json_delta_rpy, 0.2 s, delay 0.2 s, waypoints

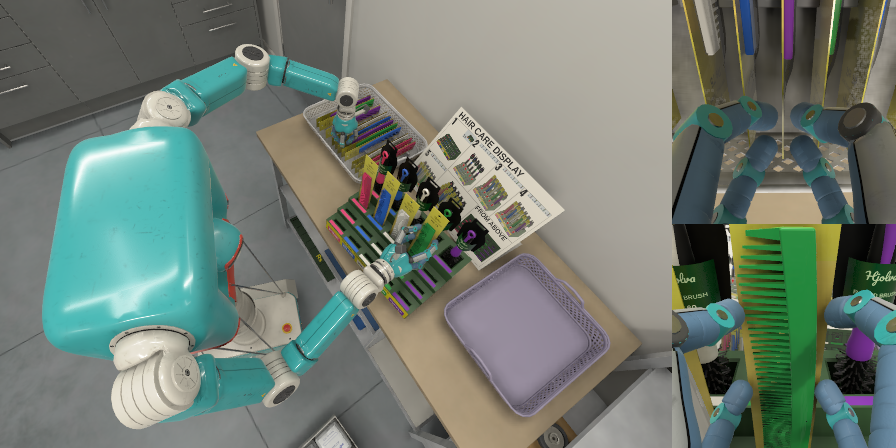R 599 -68 226, 91 42 -3, 28 -65 -71, 62, tips 0 -38 122, 39 0 123, 0 38 122, -38 0 122. L 526 435 61, 0 -1 -100, 91 -42 1, 16, tips 0 15 123, 14 0 123, 0 -15 123, -15 0 123. Base. Camera 276 -353 981, 14 44 -89, 97 -23 4

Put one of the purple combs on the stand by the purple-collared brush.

{"right": {"position": {"x": 0.3, "y": 0.1, "z": -9.6}, "rotation": {"roll": 0.0, "pitch": 0.6, "yaw": 0.5}, "grip": 0.38, "thumb": {"thumb_x": 0.0, "thumb_y": 22.2, "thumb_z": -7.3}, "index": {"index_x": -32.0, "index_y": -1.0, "index_z": -12.0}, "middle": {"middle_x": 1.0, "middle_y": -32.0, "middle_z": -11.0}, "ring": {"ring_x": 31.0, "ring_y": -1.0, "ring_z": -11.0}}, "left": {"position": {"x": -3.5, "y": -0.3, "z": -8.4}, "thumb": {"thumb_x": 0.0, "thumb_y": 0.6, "thumb_z": -0.4}, "index": {"index_x": 0.8, "index_y": 0.0, "index_z": -0.2}, "middle": {"middle_x": 0.0, "middle_y": -0.1, "middle_z": 0.0}, "ring": {"ring_x": -0.1, "ring_y": 0.0, "ring_z": 0.1}}, "base": {"forward": -0.8, "left": 0.0, "turn_left": 0.0}}
